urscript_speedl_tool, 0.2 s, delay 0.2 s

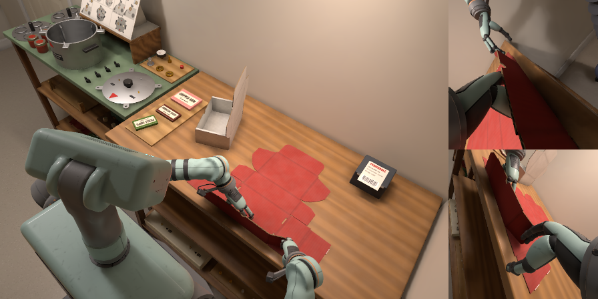R 219 958 417, 0 100 10, 7 -10 99, 55, tips 13 6 104, 18 73 105, 4 73 105. L 83 992 595, 10 99 10, -76 1 65, 78, tips 12 7 104, 17 -83 106, 4 -84 105. Base. Camera 1005, 3 75 67, 100 -4 0

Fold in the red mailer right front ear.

speedl(in_tool([0.082, 0.108, 0.008, -0.13, -0.08, 0.53]), a=5) # right
rq_move(77) # right
set_thumb([0.000, 0.000, 0.000]) # right
set_index([0.000, 0.000, 0.000]) # right
set_middle([0.000, 0.000, 0.000]) # right
speedl(in_tool([0.000, 0.000, 0.000, 0.00, 0.00, 0.00]), a=5) # left
rq_move(14) # left
set_thumb([0.004, -0.006, 0.002]) # left
set_index([0.004, -0.005, -0.005]) # left
set_middle([-0.005, 0.002, 0.005]) # left
set_base([0.000, 0.000, 0.00])
